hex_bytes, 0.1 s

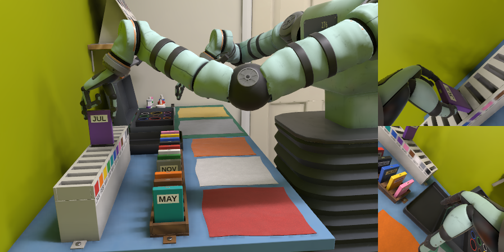R 9 166 1047, 0 100 0, -100 0 -5, 81, tips 13 -10 103, 18 89 104, 3 90 105. L -222 155 739, -1 100 1, 100 0 5, 33, tips 13 -8 105, 13 -71 106, 5 -38 52. Base. Camera 345, -1 25 97, 100 3 0

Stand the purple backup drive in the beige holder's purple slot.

80080080080080080000080080080080080080080080080080280783D800800800C6C800800800800800800800800800800800800
